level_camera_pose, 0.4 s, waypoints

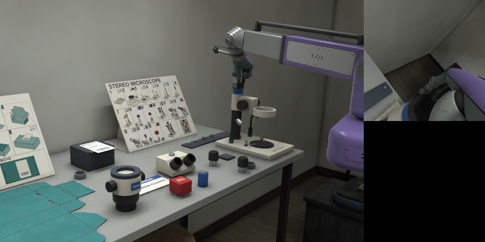R 248 267 1724, 0 100 -2, 45 1 89, 53, tips 15 13 122, 24 81 123, 6 82 123, -8 30 74, -17 31 65. Base. Camera 530, 1 24 97, 100 -3 0
R562567681500600498545501589053t500500500i500500500m500500500r500500500l500500500 B500500500

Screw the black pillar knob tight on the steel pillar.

R562567681500600500448500586054i500501500r500501504l500501505
